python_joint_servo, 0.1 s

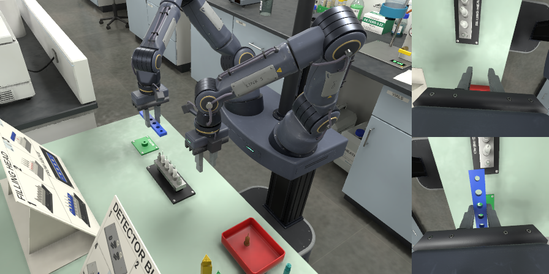R joints 3 35 26 97 -38 65 -51, 467 -121 138, 0 0 -100, 100 4 0, 25. L joints -2 23 13 105 -28 60 -57, 430 165 151, 0 -1 -100, -100 -4 0, 34. Torso joints 524. Base. Camera 803 745 778, -43 -67 -61, -85 52 2
right.servo_j([0.044, 0.603, 0.461, 1.690, -0.655, 1.136, -0.895])
right.gripper.move(0.025)
left.servo_j([-0.037, 0.405, 0.227, 1.838, -0.493, 1.051, -1.001])
left.gripper.move(0.034)
torso.move(0.524)
base.move(0.000, 0.000, 0.000)

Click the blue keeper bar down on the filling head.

right.servo_j([-0.077, 0.689, 0.459, 1.609, -0.660, 1.166, -0.797])
right.gripper.move(0.000)
left.servo_j([0.047, 0.318, 0.210, 1.908, -0.480, 1.033, -1.104])
